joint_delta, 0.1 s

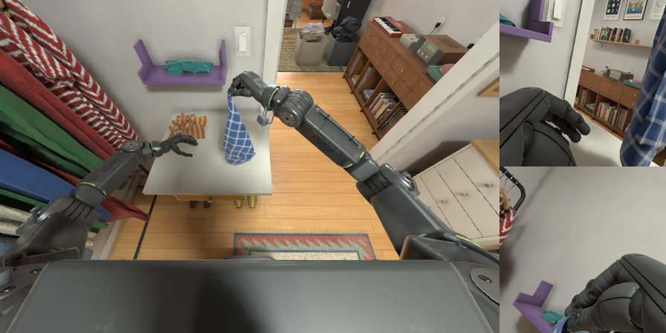R joints 49 27 -50 104 42 -24 26, 581 54 1227, 40 69 -60, 53 37 77, 0, tips 12 36 105, 20 43 106, 4 42 107, -10 38 102, -23 40 92. L joints 34 46 -45 60 143 -56 -44, 552 236 991, -14 -85 -51, -92 30 -26, 41, tips 13 -13 104, 17 -66 105, 4 -66 105, -11 -66 102, -23 -68 92. Torso joints 868. Base. Head 0 57. Camera 124 2 1529, 54 0 -84, 0 -100 0

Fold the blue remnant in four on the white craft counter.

R500500499499501501500501t502518494i497491497m499494497r500500500l501500500 L500500500499500499500501t500500499i500500501m500500500r500500500l500500500 B500500500
